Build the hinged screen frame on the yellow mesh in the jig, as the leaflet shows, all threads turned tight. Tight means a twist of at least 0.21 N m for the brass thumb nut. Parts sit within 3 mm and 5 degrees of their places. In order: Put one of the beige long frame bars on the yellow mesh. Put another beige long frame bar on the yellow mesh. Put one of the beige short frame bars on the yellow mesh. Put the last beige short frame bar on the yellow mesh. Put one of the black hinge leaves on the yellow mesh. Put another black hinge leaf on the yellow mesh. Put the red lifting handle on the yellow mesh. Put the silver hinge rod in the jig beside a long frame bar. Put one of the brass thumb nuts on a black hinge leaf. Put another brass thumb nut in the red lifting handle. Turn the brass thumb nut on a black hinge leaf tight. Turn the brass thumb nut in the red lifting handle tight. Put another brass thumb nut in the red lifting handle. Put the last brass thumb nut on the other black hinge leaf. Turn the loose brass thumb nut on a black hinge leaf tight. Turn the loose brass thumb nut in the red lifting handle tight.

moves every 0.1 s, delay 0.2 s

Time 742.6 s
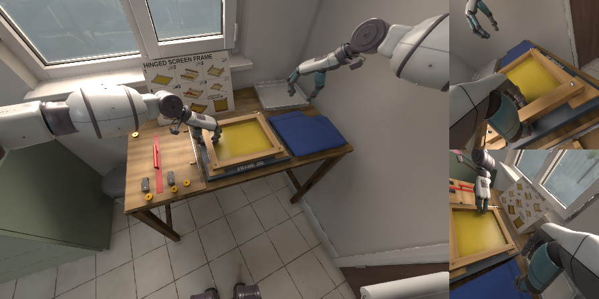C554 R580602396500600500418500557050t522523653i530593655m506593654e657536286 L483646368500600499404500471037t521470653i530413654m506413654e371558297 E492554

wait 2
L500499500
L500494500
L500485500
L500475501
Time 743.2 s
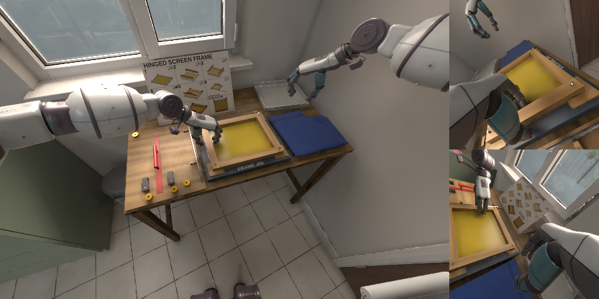C554 R580602396500600500418500557050t522523653i530593655m506593654e657536286 L483645368500600499404500471042t521473653i530411654m506411654e371558297 E492554

L500468501e495483499
L500466500e495481499
L500467500e496483499
L500476500e497488499
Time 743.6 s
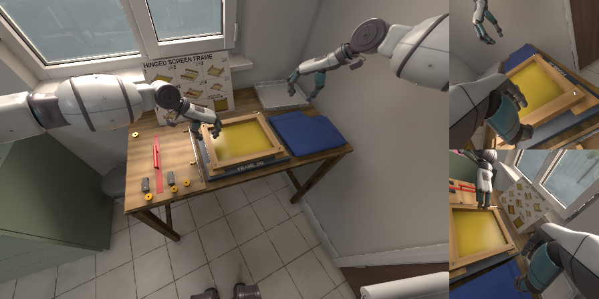C554 R580602396500600500418500557050t522523653i530593655m506593654e657536286 L483635368500600499404500471042t521473653i530411654m506411654e370554297 E492554

L500488500
hold
hold
hold
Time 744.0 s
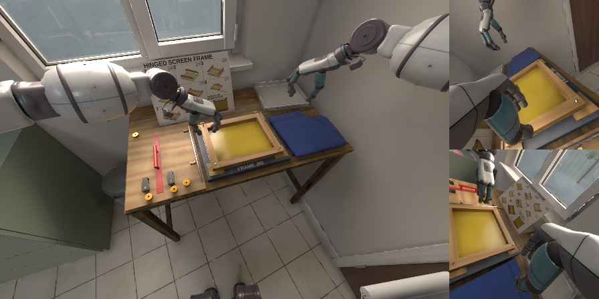C554 R580602396500600500418500557050t522523653i530593655m506593654e657536286 L482627368500600499404500470042t521473653i530411654m506411654e368549297 E492554

Lt500501501i499498501m500501500
Lt500509502i498488502m500510495
Lt500523502i495478502m501526475
Lt500532500i493467499m502532453
Lt501526498i494472496m502522448
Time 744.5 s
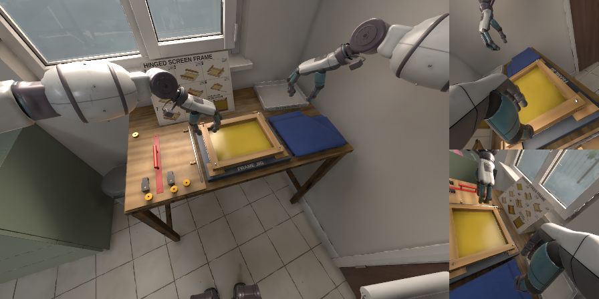C554 R580602396500600500418500557050t522523653i530593655m506593654e657536286 L482627368500600499404500471045t521476654i529407656m506413653e369549297 E492554

Lt501519497m501508467
Lm501502489
Lm500500496
hold
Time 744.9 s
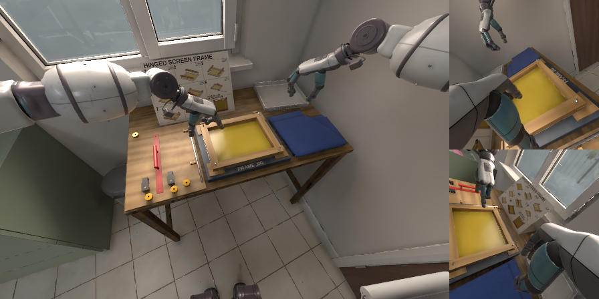C554 R580602396500600500418500557050t522523653i530593655m506593654e657536286 L482627368500600499404500471078t522509653i522375654m508445597e369549296 E492554

hold
hold
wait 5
L500487500
L498475498t499494501i499502500
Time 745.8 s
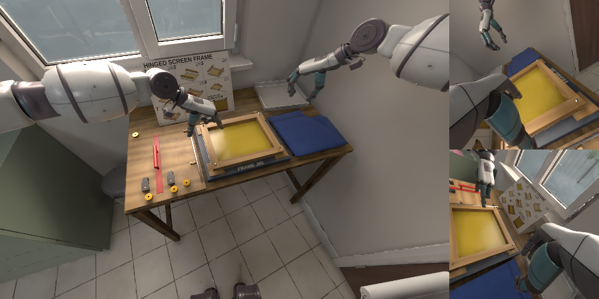C554 R580602396500600500418500557050t522523653i530593655m506593654e657536286 L482627368500600499404500471083t522514652i522375654m508445593e369549297 E492554

L489471489t499491501i499506500
L477480477t500488501i500508500e476487477
L466488467t500489500i500506498e469490467
L461494462t500489500i500504498e465493459
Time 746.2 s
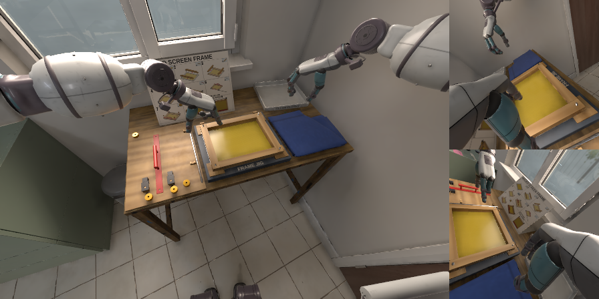C554 R580602396500600500418500557050t522523653i530593655m506593654e657536286 L479618365500600499404500471072t521506653i521383656m508445593e363544291 E492554

L459499460t500490500i500505499
L460502460t500489500i500507500
L461509460t500489500i500510500
L462517462499500501500t500489500i500510500e475503454
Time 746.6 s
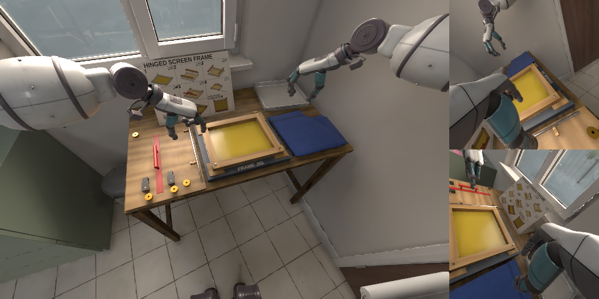C554 R580602396500600500418500557050t522523653i530593655m506593654e657536286 L464615350501600500404500470055t521493653i522390655m508445593e349542273 E492554

L467529467t500490500i500510500e482505462
L473539474t500491500i500511500e488510471
L482546482t500491500i501511500e494515483
L490545491t500491500i501511500e499516494
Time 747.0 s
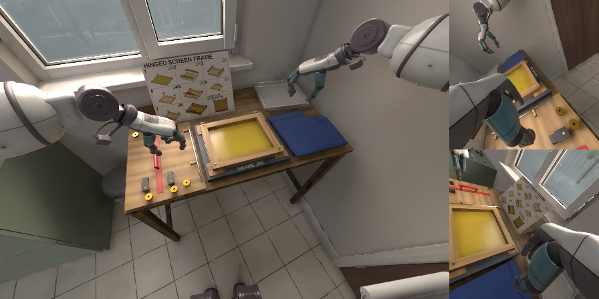C554 R580602396500600500418500557050t522523653i530593655m506593654e657536286 L450622336500600500404500470038t521481653i522401655m508445593e341544259 E492554

L496537497t500493500i500505500e502512502
L499528499t500498500i500504500
L500515499500500501500t500501500i500501500
Lt501497499i501506499m500500499
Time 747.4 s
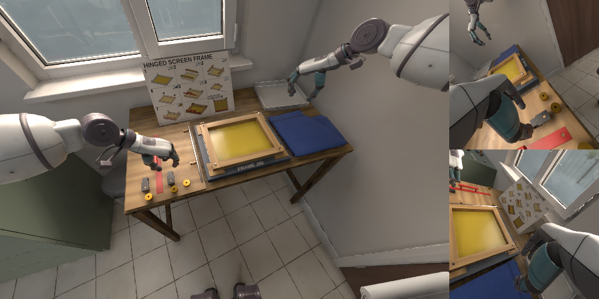C554 R580602396500600500418500557050t522523653i530593655m506593654e657536286 L445641331500600499404500471020t521470653i522413655m508446593e340550255 E492554

Lt500499500i500501500m501500500
L500500500t500498500i500502500
L500502501t500501500i500498500m500500501
L500509501t500499500i500499500
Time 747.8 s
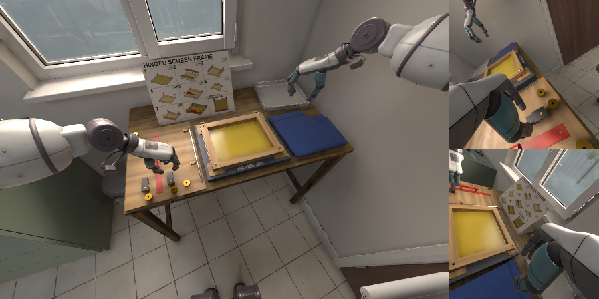C554 R580602396500600500418500557050t522523653i530593655m506593654e657536286 L445643331499600499404499471017t522469653i523417654m508446592e340551255 E492554

L500516501500501500500
L500519500
L500517500
L500510500t500501500
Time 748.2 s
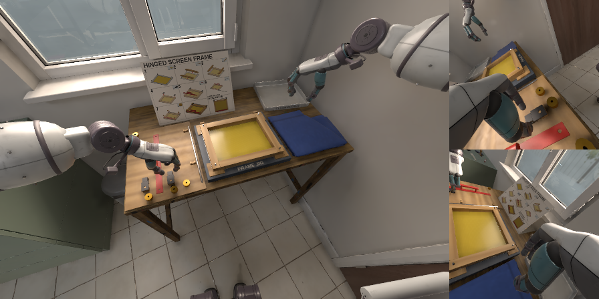C554 R580602396500600500418500557050t522523653i530593655m506593654e657536286 L445647331499600499404499471018t522469653i523415654m509446593e341552256 E492554

hold
L500500499
Lt500497500i500502500
Lt500495500i500504500
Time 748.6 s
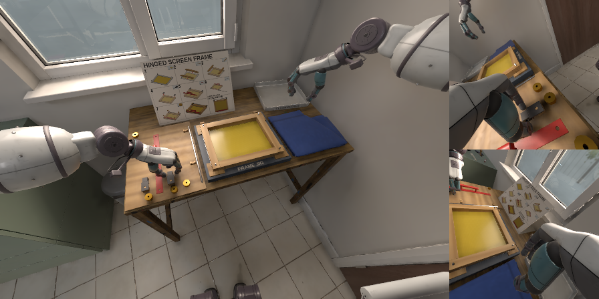C554 R580602396500600500418500557050t522523653i530593655m506593654e657536286 L445651331499600499404499471018t522469653i523415654m509446593e342555257 E492554

hold
Lt499496500i500504500
Lt500497500i501504500
Lt500497500i501504500
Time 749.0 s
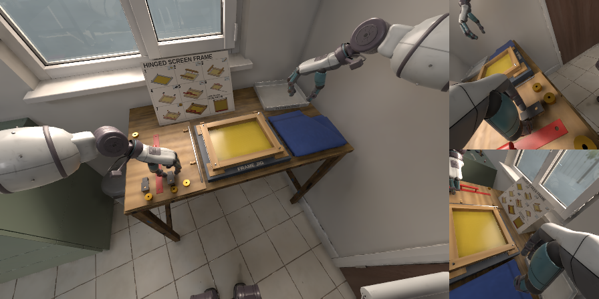C554 R580602396500600500418500557050t522523653i530593655m506593654e657536286 L445651331499600499404499471013t522465653i523418655m509446593e342555257 E492554

Lt500496500i500504500
Lt500496500i500504500
Lt500496500i500504500
Lt500498499i500503499m500500499
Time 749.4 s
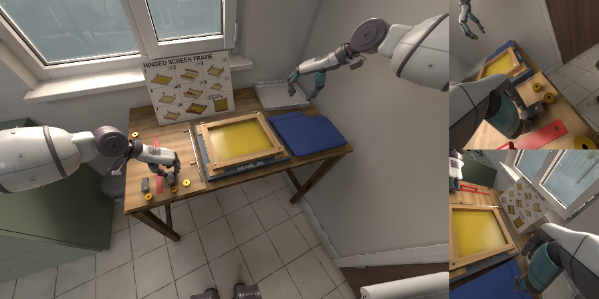C554 R580602396500600500418500557050t522523653i530593655m506593654e657536286 L445651331499600499404499471007t522461653i524422655m509446593e341555257 E492554

Lt501492497i502508497m500500497
Lt501487496i502514496m500501496
Lt501486496i502514496m500500496
Lm500500496
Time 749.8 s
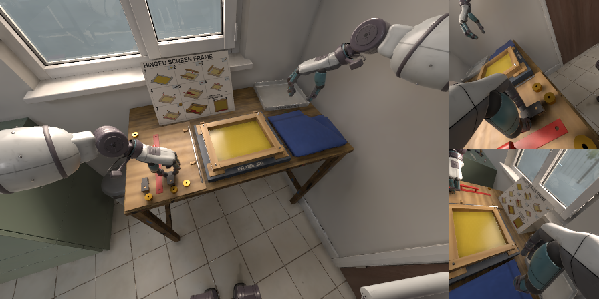C554 R580602396500600500418500557050t522523653i530593655m506593654e657536286 L445651331499600499404499471004t522460653i524424654m509446591e341555257 E492554

Lt502486496m500500496
Lm500500496
Lm500500496
L500493500
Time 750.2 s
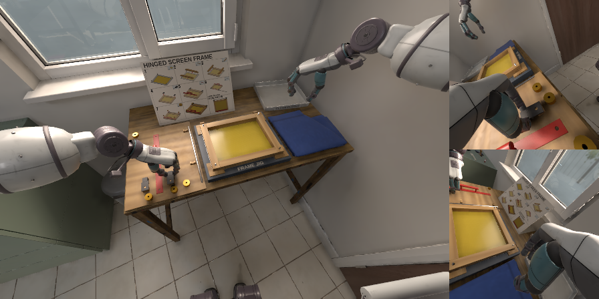C554 R580602396500600500418500557050t522523653i530593655m506593654e657536286 L445651331499600499404499471004t521459653i524425654m509446585e341555257 E492554

L500481500m500500496
L504469504e498486500
L510461510e501485507
L521462519m500499498e507487520
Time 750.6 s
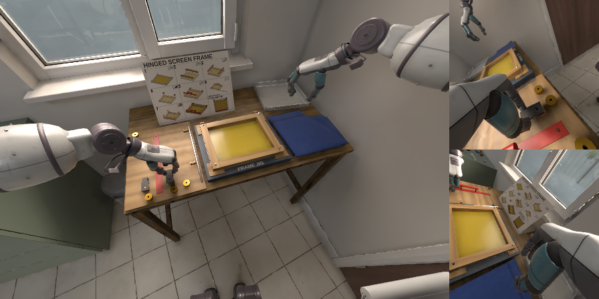C554 R580602396500600500418500557050t522523653i530593655m506593654e657536286 L445646331499600499404499471004t521459653i524425654m509445582e341553256 E492554

L530470528e515492534
L537480535e522497543
L541489537e527501546
L542495538e531501547
